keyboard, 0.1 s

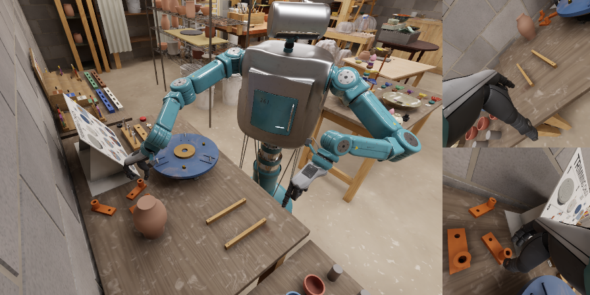R -304 641 631, 0 100 0, -99 0 17, 40, tips 15 19 124, 24 74 125, 6 75 125. L 275 593 506, 0 100 1, 79 0 61, 72, tips 15 12 123, 16 -106 124, 6 -44 74. Base. Camera 706, 2 61 79, 100 -3 0

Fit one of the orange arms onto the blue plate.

R> f8 x8 index 0 -1 0 middle 0 -1 0 L> x1
